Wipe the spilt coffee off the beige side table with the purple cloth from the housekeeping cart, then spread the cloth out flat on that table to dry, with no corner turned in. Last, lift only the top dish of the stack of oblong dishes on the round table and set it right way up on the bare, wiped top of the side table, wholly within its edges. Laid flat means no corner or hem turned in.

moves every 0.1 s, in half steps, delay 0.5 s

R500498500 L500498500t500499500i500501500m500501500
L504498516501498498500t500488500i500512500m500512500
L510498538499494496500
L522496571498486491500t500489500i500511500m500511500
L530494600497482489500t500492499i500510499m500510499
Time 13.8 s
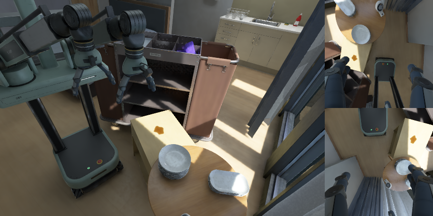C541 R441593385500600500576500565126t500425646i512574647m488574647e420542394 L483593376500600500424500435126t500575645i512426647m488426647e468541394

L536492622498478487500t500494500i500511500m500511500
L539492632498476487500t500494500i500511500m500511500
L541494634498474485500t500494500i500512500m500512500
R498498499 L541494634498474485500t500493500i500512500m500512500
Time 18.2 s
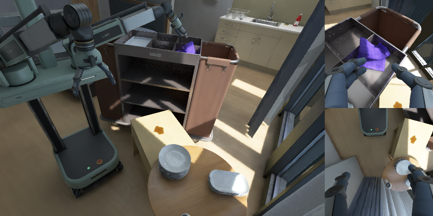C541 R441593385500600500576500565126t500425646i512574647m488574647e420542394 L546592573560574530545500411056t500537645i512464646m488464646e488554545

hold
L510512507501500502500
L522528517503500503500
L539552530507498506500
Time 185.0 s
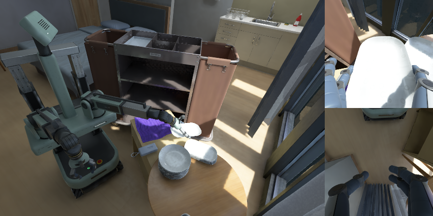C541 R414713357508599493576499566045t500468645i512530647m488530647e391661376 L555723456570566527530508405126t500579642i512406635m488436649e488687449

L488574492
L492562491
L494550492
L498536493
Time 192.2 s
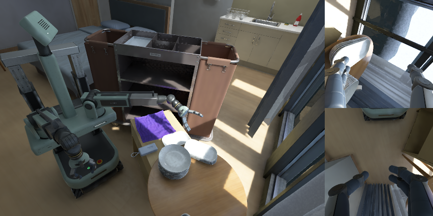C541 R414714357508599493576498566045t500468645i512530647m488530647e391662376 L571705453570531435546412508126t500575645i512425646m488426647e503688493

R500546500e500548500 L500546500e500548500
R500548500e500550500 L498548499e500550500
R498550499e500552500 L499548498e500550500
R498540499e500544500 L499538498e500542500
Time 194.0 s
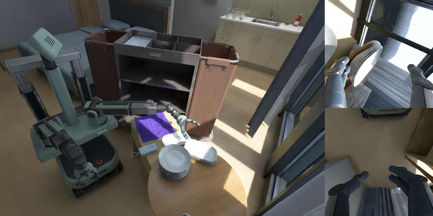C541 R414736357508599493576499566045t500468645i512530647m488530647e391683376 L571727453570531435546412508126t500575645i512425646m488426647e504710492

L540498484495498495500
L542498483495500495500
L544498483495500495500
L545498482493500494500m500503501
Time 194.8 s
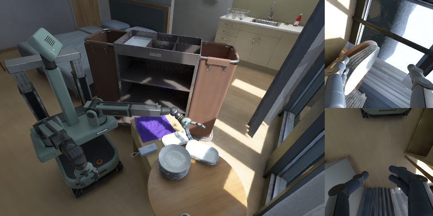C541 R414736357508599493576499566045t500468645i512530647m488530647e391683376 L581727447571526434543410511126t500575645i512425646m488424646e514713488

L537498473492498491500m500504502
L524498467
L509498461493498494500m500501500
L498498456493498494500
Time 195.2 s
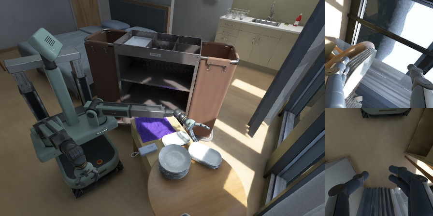C541 R414736357508599493576499566045t500468645i512530647m488530647e391683376 L589727443571521433540409514126t500575645i512425646m488424646e521715485

L493496459
L493496473m500499500
L496496486499500498500
hold
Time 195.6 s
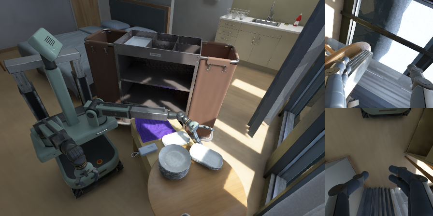C541 R414736357508599493576499566045t500468645i512530647m488530647e391683376 L595727439573516433536408518126t500575645i512425646m488428647e525718481

hold
hold
L488500511501498502500
L474500524503498505500m500499500
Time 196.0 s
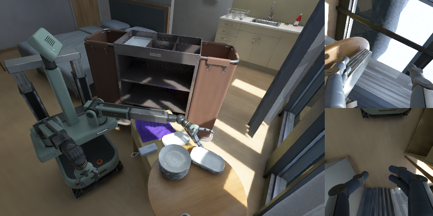C541 R414736357508599493576499566045t500468645i512530647m488530647e391683376 L594727433574513434534408520126t500575645i512425646m488427647e524719477

L457498527505498505500
L442496521505500505500
L436496505505500505500
L438496491
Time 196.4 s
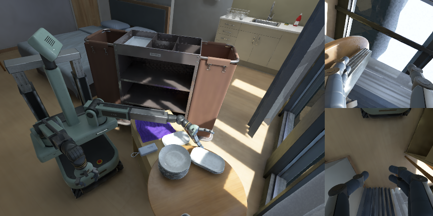C541 R414736357508599493576499566045t500468645i512530647m488530647e391683376 L594727433574512433533408520126t500575645i512425646m488427647e524719477

L457498477500500500500
L480498469497500497500
L507500469495498495500
L527498470494496492500
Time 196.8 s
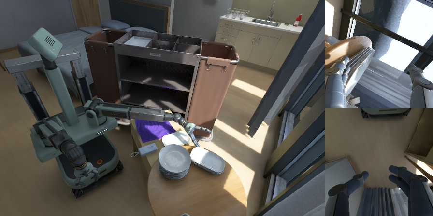C541 R414736357508599493576499565045t500468645i512530647m488530647e391683376 L585727436574517434537409518126t500575645i512425646m488426647e515717480

L537498473492494491500
L541500472493494490500m500501500
L541500472493494490500m500502500
L540500470493492490500
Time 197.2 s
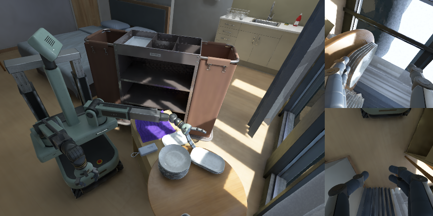C541 R414736357508599493576499566045t500468645i512530647m488530647e391683376 L580727432574516434536408519126t500575645i512425646m488426647e510718476

L536498467491492489500
L532498461491492489500m500502501
L530498461491492487500m500503501
L528498460491492487500
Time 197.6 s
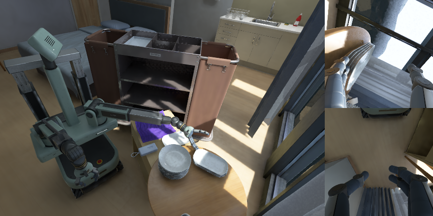C541 R414736357508599493576498566045t500468645i512530647m488530647e391683376 L587727428576509436531408523126t500575645i512425646m488425646e515721471

L525498461491490489500
L522498465493492490500m500503501
L515498477494494492500
Lm500502501
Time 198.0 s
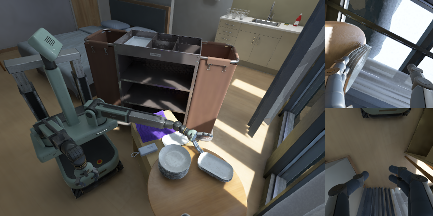C541 R414736357508599493576499566045t500468645i512530647m488530647e391683376 L593727422579501439524407529126t500575645i512425646m488424646e520725465

hold
hold
Lm500502501
hold
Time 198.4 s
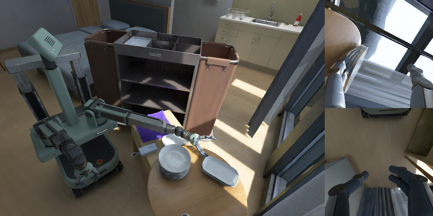C541 R414736357508599493576499566045t500468645i512530647m488530647e391683376 L596727417582495443517407533126t500575645i512425646m488426646e522728459

L498496493
L495496482499498498500
L490496468497498497500m500501501
L488498461495498495500
L489498459495498495500
L489498459495498495500
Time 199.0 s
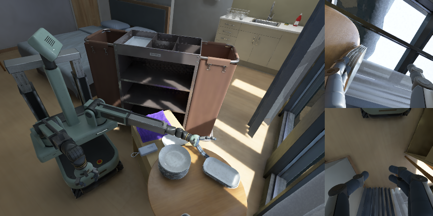C541 R414736357508599493576499566045t500468645i512530647m488530647e391683376 L597727416582493443516407534126t500575645i512425646m488427647e523729457

L490496464495498495500
L489496466m500501500
L488496468497500495500
L488496470
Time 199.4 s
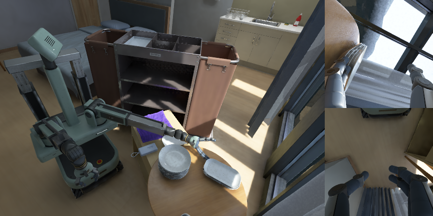C541 R414736357508599493576499566045t500468645i512530647m488530647e391683376 L596726411582491444514408536126t500575645i512425646m488426647e521731452

L487496471497500495500
L487496471
L491496479
L496496486
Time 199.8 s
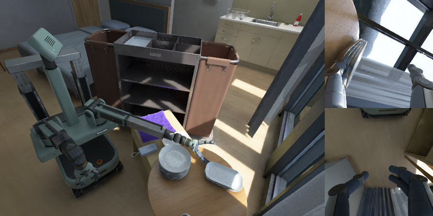C541 R414736357508599493576499566045t500468645i512530647m488530647e391683376 L594726405583487445511408538126t500575645i512425646m488426647e520732446

hold
hold
hold
hold
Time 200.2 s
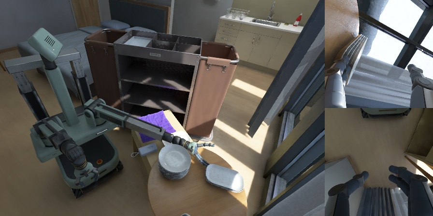C541 R414736357508599493576498566045t500468645i512530647m488530647e391683376 L592726400582485445509408539126t500575645i512425646m488426647e518733442

hold
L494498513
L484496529
L464490546m500500499
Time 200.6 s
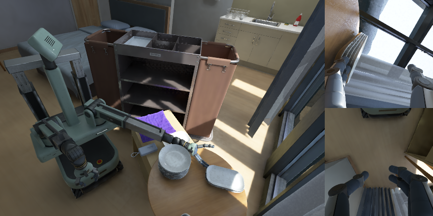C541 R414736357508599493576498566045t500468645i512530647m488530647e391683376 L591726399582485445509408539126t500575645i512425646m488426647e518733442

L446478558m500499500
L430466563
L422460563m500499500
L425460558
L436466550
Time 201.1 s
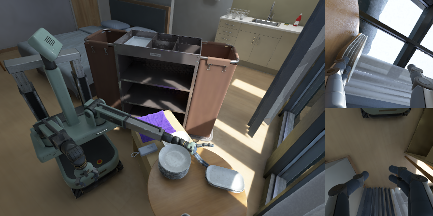C541 R414736357508599493576498566045t500468645i512530647m488530647e391683376 L590726402582485445509408539126t500575645i512425646m488427647e517733443

L457476534
hold
hold
hold
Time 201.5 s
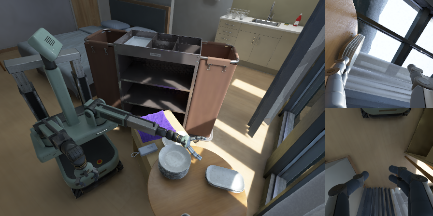C541 R414736357508599493576498566045t500468645i512530647m488530647e391683376 L577720413582485445509408539126t500575645i512425646m488426647e503728455

hold
R500494500 L500494500
R500484500e500486500 L500482500e500486500
R500466500e500468500 L500464500e500470500
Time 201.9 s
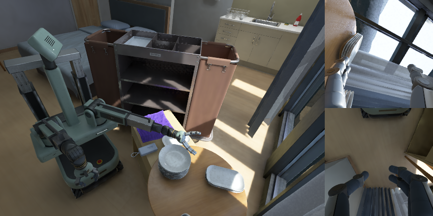C541 R414736357508599493576498566045t500468645i512530647m488530647e391683376 L571717418582485445509408539126t500575645i512425646m488426647e497725459

R498448499e500452500 L498446499e500452500
R498446499e500450500 L498448499e498450499
R498450499e500452500 L498450499e498454499
R500458500e500458500 L500456500e498458499
R500454500e501456498 L500454500e500456500
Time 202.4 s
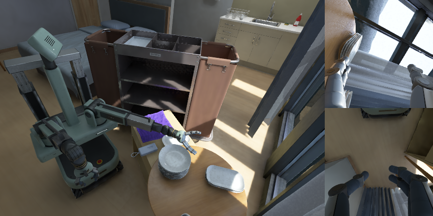C541 R414733357508599493576498566045t500468645i512530647m488530647e391681376 L572715418582485445509408539126t500575645i512425646m488426647e497723459

R500452500e501452502 L500450500e500452500
R500450500e498450499 L500450500e498452499
R500452500e500452500 L498452499e498454499
R500462500e500460500 L498460499e500462500
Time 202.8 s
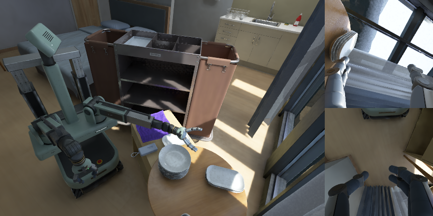C541 R413726357508599493576499566045t500468645i512530647m488530647e391675376 L571707418582485445509408539126t500575645i512425646m488426647e497717459

R498476499
hold
hold
hold
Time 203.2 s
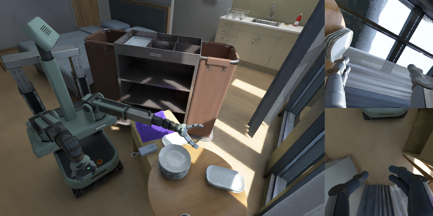C541 R414717357508599493576498566045t500468645i512530647m488530647e391665376 L571698418582485445509408539126t500575645i512425646m488426647e497707459

hold
R500498500
hold
L491494510505500495500
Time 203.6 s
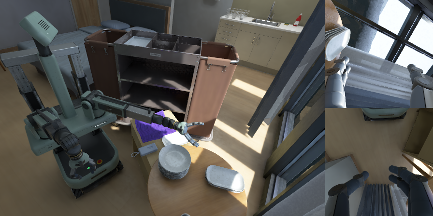C541 R413714357508599493576499566045t500468645i512530647m488530647e391662376 L571696418582485445509408539126t500575645i512425646m488426647e497704459

L477486531516500488500
L452478551533502478500
L427472567550506469500
L405476563565512462500
L393486549574518459500
L391504525581526463500
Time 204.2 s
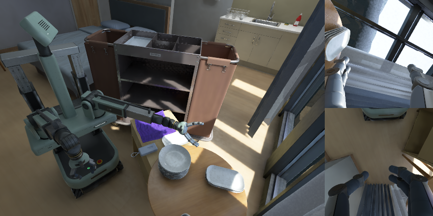C541 R414714357508599493576498566045t500468645i512530647m488530647e391662376 L570695419582484445507407536126t500575645i512425646m488426647e496703460

L395522505585530466500
L405536490585534472500
L414550482584538476500
L418558475585542480500
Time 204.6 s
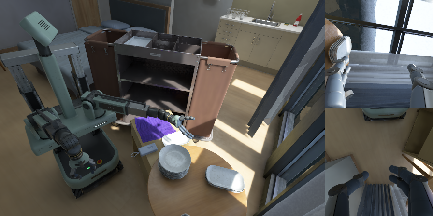C541 R413714357508599493576498566045t500468645i512530647m488530647e391662376 L556691429576489436488401503126t500575645i512425646m488426647e485698474

L419564471585546485500
L418566468584546489500
L415568472583548492500
L408572478584548497500
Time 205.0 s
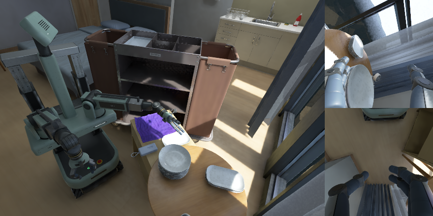C541 R413714357508599493576498566045t500468645i512530647m488530647e391662376 L538697429562512422467414461126t500575645i512425646m488426647e476692480

L405574490585546501500
L406578500586544506500
L411582512587542510500
L420586512586542512500
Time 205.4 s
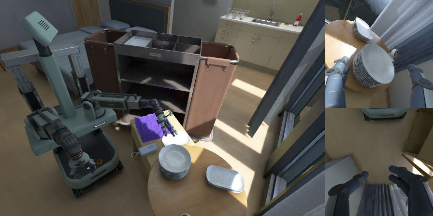C541 R413714357508599493576499566045t500468645i512530647m488530647e391662376 L526708424546542422449440438126t500575645i512425646m488426647e474686478

L429584507585540516500
L440578498577536516500
L453566489564530516500
L468548487545522511500
